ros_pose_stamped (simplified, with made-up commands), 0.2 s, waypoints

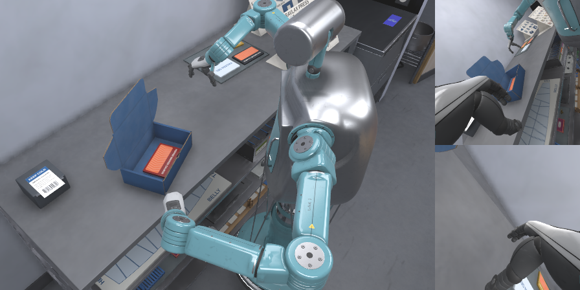R 435 -340 122, -9 -19 -98, 90 -44 1, 96, tips 15 -11 123, 21 104 124, 4 106 125. L 408 352 164, 11 -23 -97, -35 90 -25, 45, tips 15 -16 125, 21 -77 125, 5 -77 125. Base. Camera 243 881 1040, 7 -68 -73, -99 -12 2
right_pose: {position: {x: 0.4355, y: -0.3403, z: 0.1221}, orientation: {x: 0.844, y: 0.527, z: -0.087, w: 0.058}}
right_gripper: {position: 0.0960}
right_thumb: {thumb_x: 0.0149, thumb_y: -0.0112, thumb_z: 0.1228}
right_index: {index_x: 0.0209, index_y: 0.1044, index_z: 0.1241}
right_middle: {middle_x: 0.0042, middle_y: 0.1058, middle_z: 0.1249}
left_pose: {position: {x: 0.4075, y: 0.3520, z: 0.1636}, orientation: {x: -0.186, y: 0.974, z: -0.123, w: 0.031}}
left_gripper: {position: 0.0454}
left_thumb: {thumb_x: 0.0147, thumb_y: -0.0163, thumb_z: 0.1247}
left_index: {index_x: 0.0207, index_y: -0.0767, index_z: 0.1251}
left_middle: {middle_x: 0.0046, middle_y: -0.0767, middle_z: 0.1253}
base: {forward: 0.0000, left: 0.0000, turn_left: 0.000}

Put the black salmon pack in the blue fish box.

right_pose: {position: {x: 0.4217, y: -0.3931, z: 0.1228}, orientation: {x: 0.857, y: 0.504, z: -0.088, w: 0.056}}
right_middle: {middle_x: 0.0042, middle_y: 0.1060, middle_z: 0.1248}
left_pose: {position: {x: 0.4075, y: 0.3520, z: 0.1639}, orientation: {x: -0.186, y: 0.974, z: -0.123, w: 0.031}}
left_gripper: {position: 0.0452}
left_thumb: {thumb_x: 0.0141, thumb_y: -0.0166, thumb_z: 0.1243}
left_index: {index_x: 0.0207, index_y: -0.0767, index_z: 0.1250}
left_middle: {middle_x: 0.0046, middle_y: -0.0769, middle_z: 0.1254}
base: {forward: 0.0001, left: 0.0002, turn_left: 0.000}
